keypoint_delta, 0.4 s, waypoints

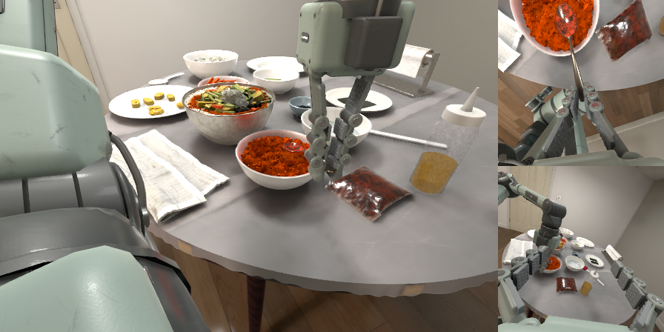R 246 -30 118, -26 7 96, 95 -15 27, 116. L 93 172 245, 1 100 -6, 99 0 15, 9. Camera 303, 0 58 81, 100 0 0

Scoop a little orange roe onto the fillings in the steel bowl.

R500500500 L493477532503488437521488438
